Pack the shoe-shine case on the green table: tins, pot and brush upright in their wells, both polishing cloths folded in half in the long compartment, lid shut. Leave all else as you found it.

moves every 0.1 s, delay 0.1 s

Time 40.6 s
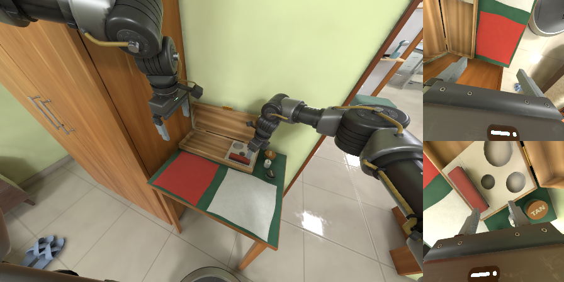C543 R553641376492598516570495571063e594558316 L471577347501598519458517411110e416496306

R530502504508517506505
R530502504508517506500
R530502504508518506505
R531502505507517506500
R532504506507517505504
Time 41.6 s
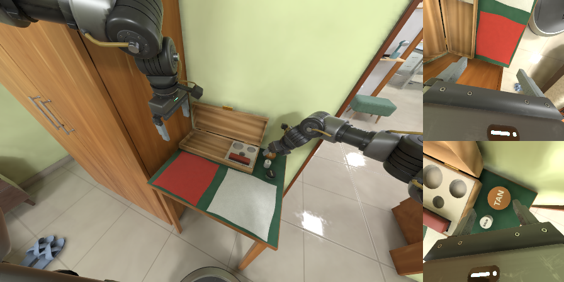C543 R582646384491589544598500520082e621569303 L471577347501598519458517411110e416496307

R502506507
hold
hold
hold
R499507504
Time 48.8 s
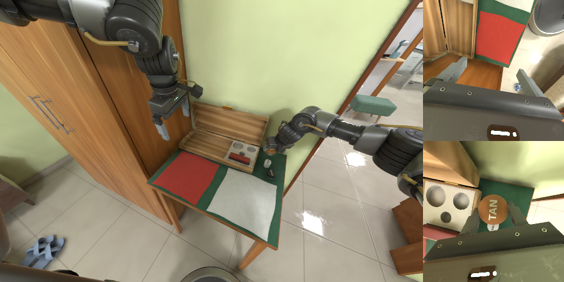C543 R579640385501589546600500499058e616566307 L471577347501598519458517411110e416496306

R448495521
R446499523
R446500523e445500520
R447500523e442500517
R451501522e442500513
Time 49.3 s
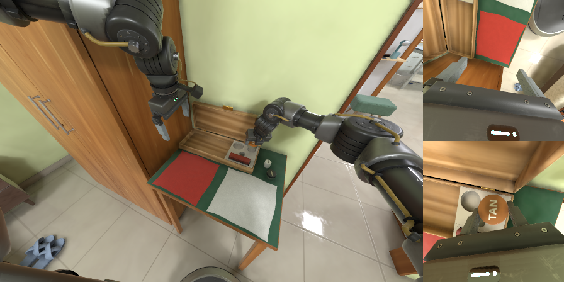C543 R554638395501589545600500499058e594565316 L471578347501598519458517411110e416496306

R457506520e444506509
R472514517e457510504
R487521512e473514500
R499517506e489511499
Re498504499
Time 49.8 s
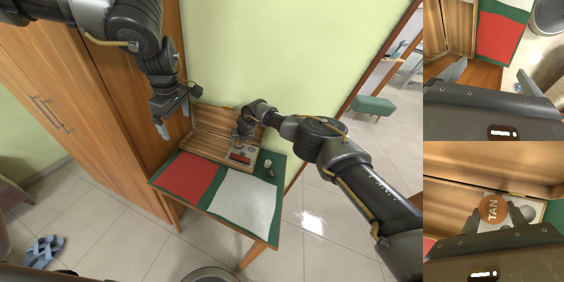C543 R539643402501589545600499499058e570568320 L471577347501598519458518411110e416496306

hold
hold
hold
hold
R500503499
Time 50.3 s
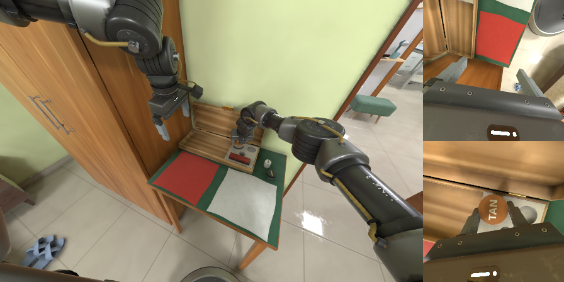C543 R539645403501589545600500499058e569569320 L471577347501598519458517411110e416496306

R500506498
R500508499
R500508500
R500509500
R500509499
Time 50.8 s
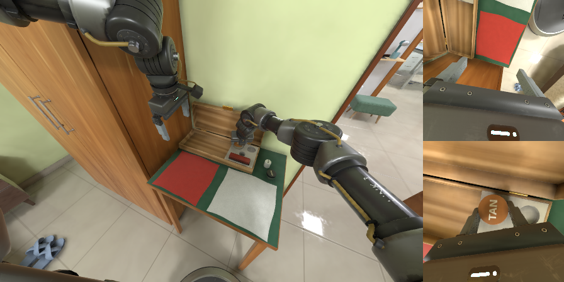C543 R539648403501589545600500499058e569571320 L471577347501598519458517411110e416496306

R500506499
hold
R500501500
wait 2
R500501500500500501513
hold
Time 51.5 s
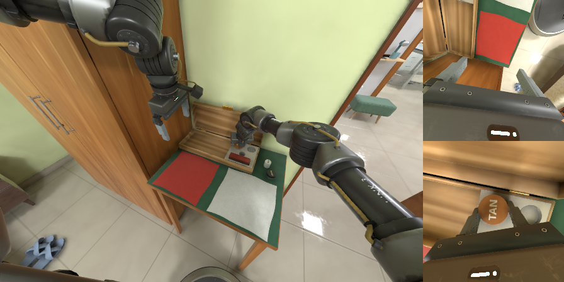C543 R539650403501589545600499499058e569572320 L471577347501598519458517411110e416496306

hold
hold
R500492498
R500475495
R507467486500497500500
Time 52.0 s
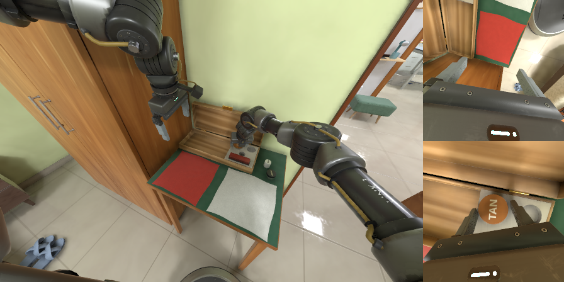C543 R539650403501589545600500499071e570572320 L471577347501598519458517411110e416496306

R517476472499491499500
R528490460498485499500
R534498454497483500500e571493482
R537502450496482500497
R536503449496482500500
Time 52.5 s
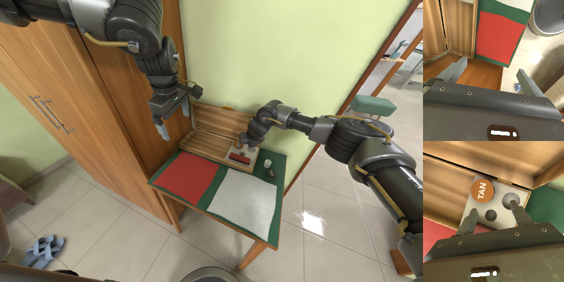C543 R548640389495590544599499515071e594565316 L471577347501598519458517411110e416496306

R536503448497481499500
R536503449497481499500
R537504449497482499500
R537505450496482500500e549498461
R532511459497485500500
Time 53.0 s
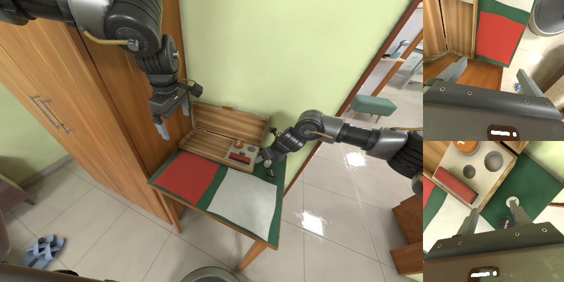C543 R566640365484592537590499544068e623564302 L471576347501598519458517411110e416496306

R524520476498489500500
R514523491498494500500
R506514500
hold
hold
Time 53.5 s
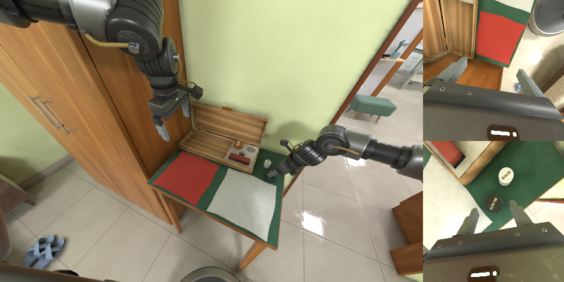C543 R576649354478593530582500558068e634568292 L471578347501598519458517411110e416496306

R500499499
hold
hold
R497507504
R494514507
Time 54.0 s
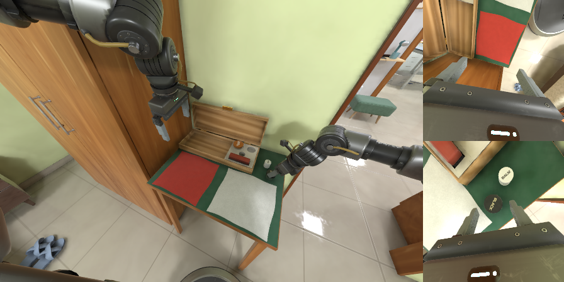C543 R576649354478593530582500558068e634568292 L471578347501598519458517411110e416496306

R494519506
R497518503
R500512500
R500506499
hold
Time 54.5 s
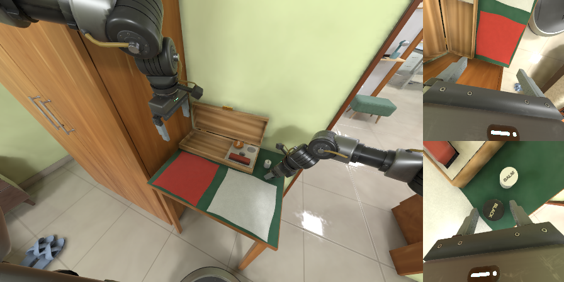C543 R575656356478593530582500558068e632573294 L471578347501598519458517411110e416496306

hold
R500500500500500500460
R500500500500500500460
R500500500500500500460
R500500500500500500460
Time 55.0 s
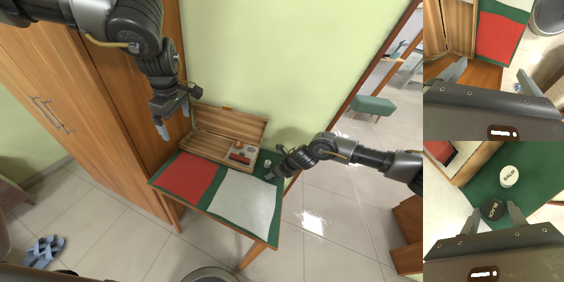C543 R575656356478593530582500558059e632573294 L471578347501598519458517411110e416496306

R500500500500500500460
R500500500500500500490
R500497500500500500490
R500482500500500500490
R499465501e503478500
R498455503e501472502
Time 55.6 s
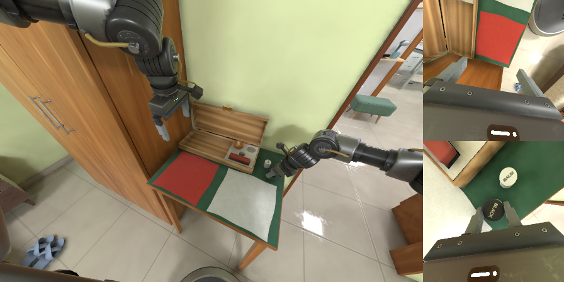C543 R575652356478593530582500558044e632572293 L471578347501598519458517411110e416496306

R496457507500502499500e496472506
R490470521500508499500
R483484536500514500500
R478494546500517500500
R476498550500518500500
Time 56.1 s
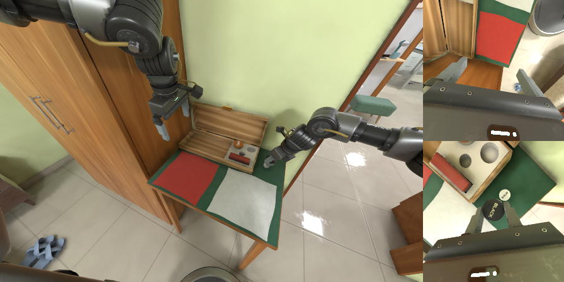C543 R570637366482593533588500547044e627562299 L471577347501598519458517411110e416496306

R476500550500519499500
R477500549501519500500
R479502546501518500500
R483507540501516500500
R490516529501510499500
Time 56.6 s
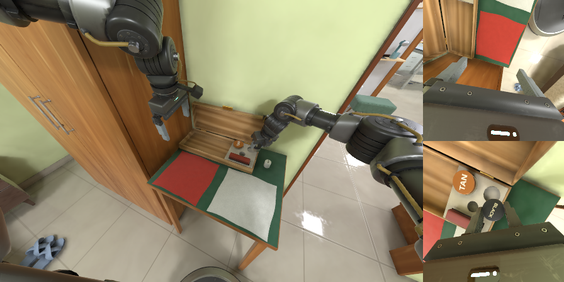C543 R559638389492593536598501519044e602563314 L471577347501598519458517411110e416496306

R497522518e475510508
R501517508
hold
hold
hold
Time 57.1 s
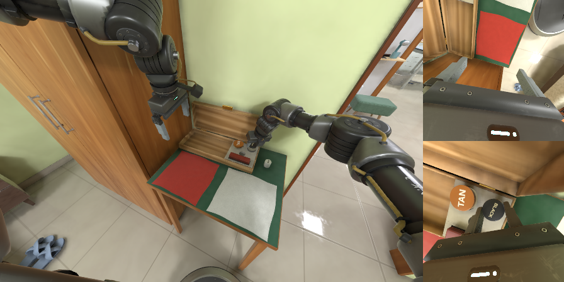C543 R557644395495593537599500513044e590565318 L471577347501598519458517411110e416496306

hold
R500503499
R500506499
R501508499
R500509499
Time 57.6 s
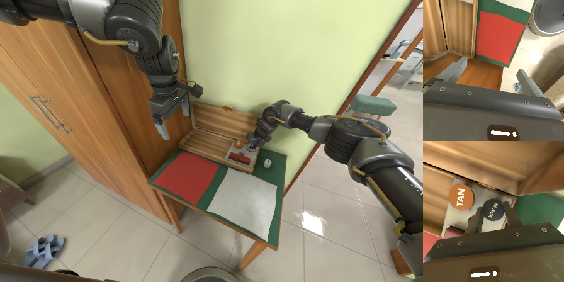C543 R557645395495593537599500513044e590566318 L471577347501598519458517411110e416496306

R500509499
R500509500
hold
hold
R500500499
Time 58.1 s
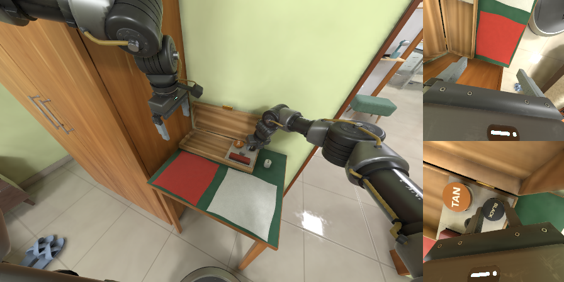C543 R558649395495593537599500513044e590569317 L471577347501598519458517411110e416496306

hold
hold
R500500500500500500513
hold
hold
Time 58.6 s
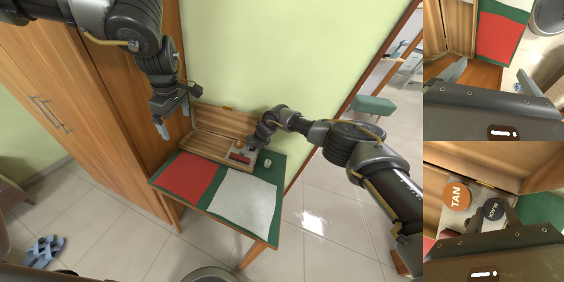C543 R558649395495593537599500513047e590569317 L471577347501598519458517411110e416496306

hold
R500491499
R500475496
R505468488499498500500
R513475477498494499500
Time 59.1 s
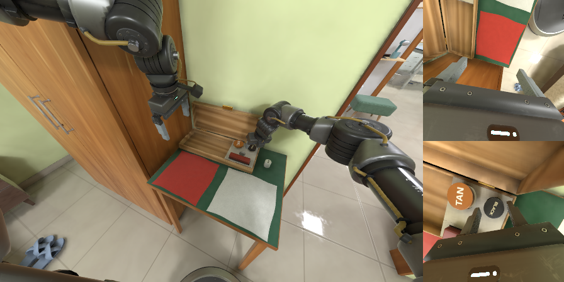C543 R557643394495593537599500513057e591567317 L471577347501598519458517411110e416496306

R523489467496490499497
R530498461495487499500
R533504457494486499500
R533507456494486499500e544496477
R528512466495489499500
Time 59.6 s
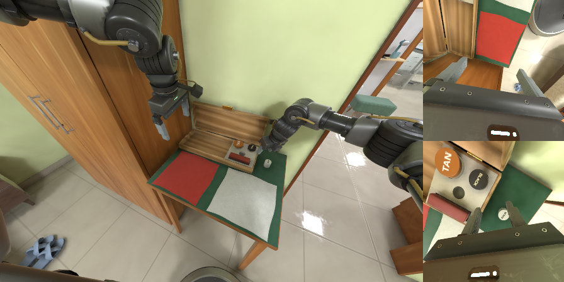C543 R570640377491595530595499531054e610562310 L471577347501598519458517411110e416496306

R520521482497493499500
R511522495498496500500
R505514501
hold
hold
